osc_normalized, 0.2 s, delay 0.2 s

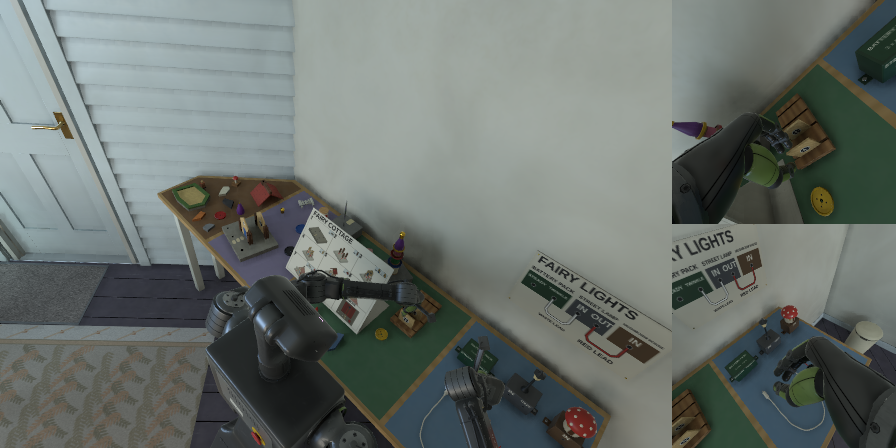R 443 -321 1121, 47 39 -79, 41 -89 -20, 6, tips 15 37 124, 24 57 126, 6 57 125, -10 40 66, -21 39 60. L 593 -20 932, -7 12 -99, -100 -2 7, 20, tips 15 -29 124, 24 -64 126, 6 -64 125, -10 -40 66, -21 -39 59. Base. Camera -190 -318 2102, 54 47 -70, 70 -71 7

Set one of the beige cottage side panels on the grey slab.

[0.000, 0.000, 0.000, 0.000, 0.000, 0.000, 0.88, 0.000, 0.000, 0.000, 0.000, 0.000, 0.000, 0.000, 0.000, 0.000, 0.000, 0.000, 0.000, 0.000, 0.000, 0.000, 0.042, 0.011, 0.005, 0.047, -0.022, -0.009, 0.58, 0.000, 0.000, 0.000, 0.000, 0.000, 0.000, 0.000, 0.000, 0.000, 0.000, 0.000, 0.000, 0.000, 0.000, 0.000, 0.000, 0.000, 0.000]
